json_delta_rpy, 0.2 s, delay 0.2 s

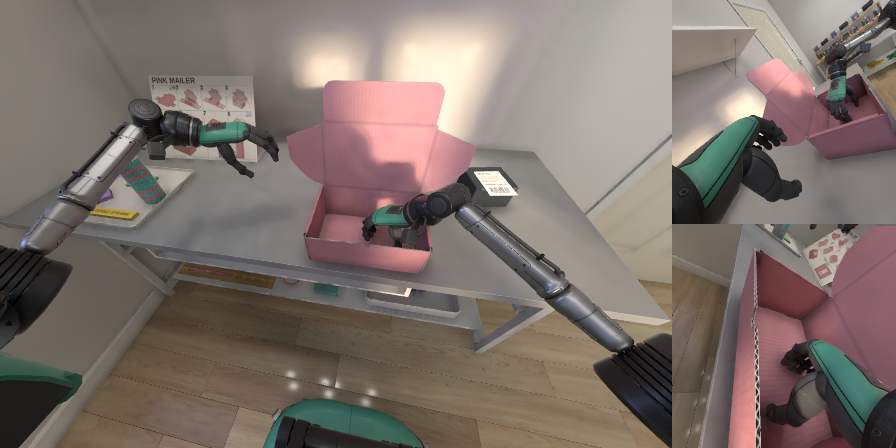R 530 -25 797, 0 1 -100, 50 87 1, 62, tips 15 8 124, 21 86 125, 4 85 125, -13 86 122, -28 88 109. L 594 287 967, 21 -42 -88, -37 80 -47, 62, tips 15 -8 124, 21 -85 125, 4 -86 125, -12 -86 121, -27 -87 110. Base. Head 10 38. Camera 151 16 1264, 67 14 -73, 17 -98 -3

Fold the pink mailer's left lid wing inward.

{"left": {"position": {"x": 25.2, "y": -16.9, "z": 1.3}, "rotation": {"roll": -2.0, "pitch": -0.9, "yaw": 1.3}, "little": {"little_x": 0.9, "little_y": 0.2, "little_z": 0.4}}}
